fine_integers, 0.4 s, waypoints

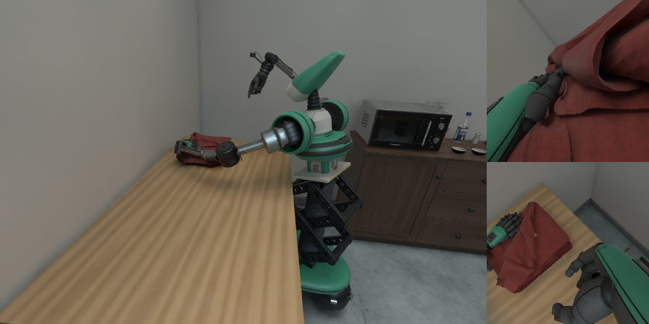R 461 35 1167, -22 64 -73, 76 -36 -54, 27, tips 15 18 124, 15 76 125, 6 43 74, -10 40 66, -21 39 59. L 705 298 788, 31 -37 -88, -60 64 -48, 28, tips 51 -105 74, 26 -142 99, 4 -153 102, -18 -145 97, -40 -123 85. Base. Camera -498 1199 1434, 59 -69 -42, -75 -66 4
46061,3520,116667,-21170,-11324,-1532,2716,1477,1772,12413,1517,7648,12541,640,4329,7395,-1014,4015,6563,-2126,3865,5943,70455,29787,78813,-10488,26982,-7057,2770,5134,-10517,7435,2629,-14246,9861,446,-15328,10177,-1813,-14508,9726,-3984,-12256,8479,0,0,0

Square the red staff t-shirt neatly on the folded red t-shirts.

46169,3572,116629,-21172,-11321,-1519,2712,1486,1756,12414,1520,7654,12539,632,4329,7385,-970,4008,6525,-2094,3866,5939,70461,29789,78931,-10486,26981,-7044,2880,5082,-10452,7433,2706,-14381,9547,346,-15228,10277,-1806,-14508,9725,-3974,-12244,8514,9,3,-4
